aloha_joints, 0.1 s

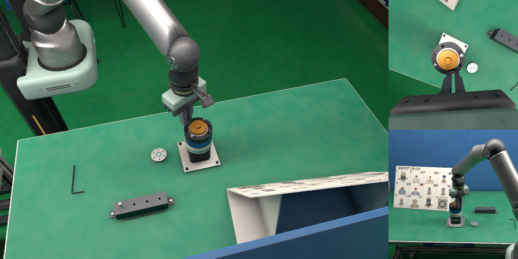R joints 45 33 -6 97 5 50 7, 387 -409 146, 0 0 -100, -86 -50 0, 7. Torso joints 522. Camera 290 -962 827, 13 60 -79, 97 -23 -2
[0.787, 0.572, -0.109, 1.699, 0.079, 0.877, 0.115, 0.06, 0.522]

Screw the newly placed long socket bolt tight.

[0.719, 0.581, -0.196, 1.694, 0.142, 0.882, 0.427, 0.00, 0.522]
